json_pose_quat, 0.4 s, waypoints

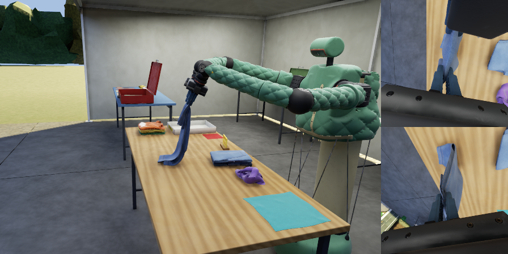R 953 -113 381, 41 12 -91, -90 20 -38, 8. L 971 -30 382, 32 -28 -90, -90 20 -39, 8. Base. Camera 1439 1424 644, -30 -92 -25, -95 30 3
{"right": {"position": [0.953, -0.113, 0.381], "rotation": [0.200, -0.628, 0.747, -0.086], "gripper": 0.008}, "left": {"position": [0.971, -0.030, 0.382], "rotation": [0.043, -0.595, 0.773, -0.217], "gripper": 0.008}, "base": [0.000, 0.000, 0.000]}

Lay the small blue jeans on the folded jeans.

{"right": {"position": [0.827, -0.084, 0.291], "rotation": [0.215, -0.626, 0.743, -0.103], "gripper": 0.005}, "left": {"position": [0.845, 0.000, 0.292], "rotation": [0.056, -0.590, 0.771, -0.233], "gripper": 0.005}}
